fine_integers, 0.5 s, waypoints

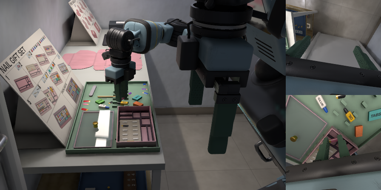R 520 -284 77, 0 0 -100, -61 -80 0, 22. L 387 261 332, 0 0 -100, 0 100 0, 110. Base. Camera 494 582 536, -5 -88 -46, -100 5 2
52027,-28433,7724,-29751,10043,4,2199,38722,26119,33168,1,-31413,0,11000,0,0,0

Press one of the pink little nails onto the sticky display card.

50698,-22199,5335,-23195,21206,44,1944,38699,26096,33239,-2,-31424,1,11000,10,-2,3
